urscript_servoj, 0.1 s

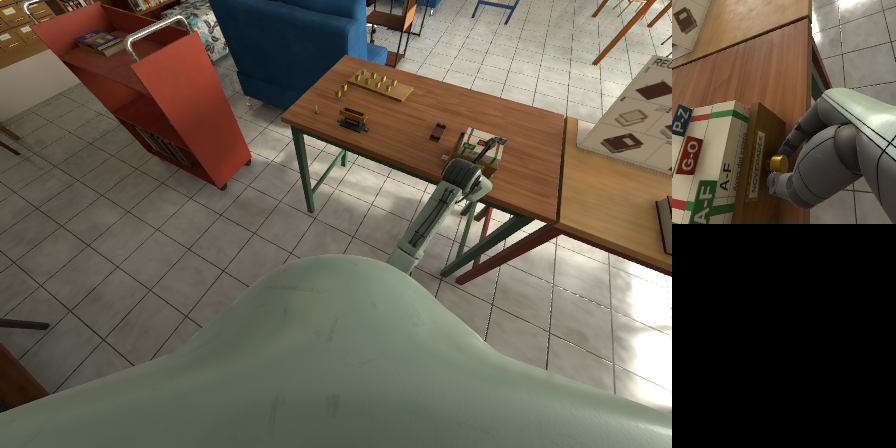R joints 38 25 103 -11 -82 110, 624 -448 46, 86 -16 -49, -42 -76 -50, 8, tips 19 37 148, 21 76 150, 8 53 88, -13 48 78. Torso joints 468. Base. Camera 96 0 631, 49 0 -87, 0 -100 0
servoj([0.6632, 0.4281, 1.7941, -0.1947, -1.4325, 1.9253])
rq_move(238)
set_thumb([0.019, 0.037, 0.148])
set_index([0.021, 0.076, 0.150])
set_middle([0.008, 0.053, 0.088])
set_ring([-0.013, 0.048, 0.078])
set_torso([0.468])
set_base([0.000, 0.000, 0.0000])

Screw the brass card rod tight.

servoj([0.7686, 0.4652, 1.7638, 0.1094, -1.5153, 2.0192])
rq_move(255)
set_thumb([0.022, 0.057, 0.142])
set_index([0.025, 0.055, 0.142])
set_middle([0.008, 0.053, 0.084])
set_ring([-0.013, 0.048, 0.074])
